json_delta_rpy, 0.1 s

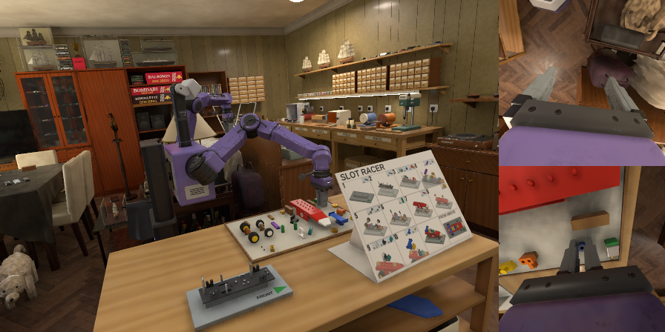R 521 -441 24, 0 0 -100, 3 100 0, 15. L 418 404 288, 0 0 -100, 0 100 0, 94. Base. Camera -164 -1340 492, 36 90 -24, 91 -39 -9

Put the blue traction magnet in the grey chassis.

{"right": {"position": {"x": 0.0, "y": -0.1, "z": 5.0}, "grip": 0.12}}
